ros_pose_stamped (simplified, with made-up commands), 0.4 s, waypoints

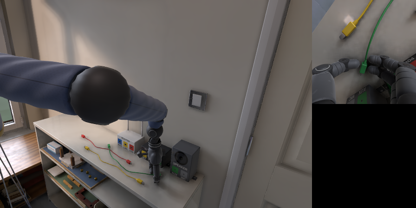R 659 -604 3, 5 -4 -100, 62 78 0, 20, tips 0 -23 158, 15 20 159, -15 21 160. Camera 112 -1080 652, 69 64 -34, 69 -72 6
pose: {position: {x: 0.6585, y: -0.6036, z: 0.0026}, orientation: {x: 0.330, y: 0.943, z: -0.011, w: 0.032}}
gripper: {position: 0.0205}
thumb: {thumb_x: 0.0000, thumb_y: -0.0226, thumb_z: 0.1583}
index: {index_x: 0.0152, index_y: 0.0202, index_z: 0.1592}
middle: {middle_x: -0.0152, middle_y: 0.0205, middle_z: 0.1603}

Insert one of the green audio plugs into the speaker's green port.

pose: {position: {x: 0.6588, y: -0.6037, z: 0.0021}, orientation: {x: 0.331, y: 0.943, z: -0.012, w: 0.031}}
gripper: {position: 0.0099}
thumb: {thumb_x: 0.0000, thumb_y: -0.0174, thumb_z: 0.1585}
index: {index_x: 0.0152, index_y: 0.0164, index_z: 0.1603}
middle: {middle_x: -0.0152, middle_y: 0.0146, middle_z: 0.1600}
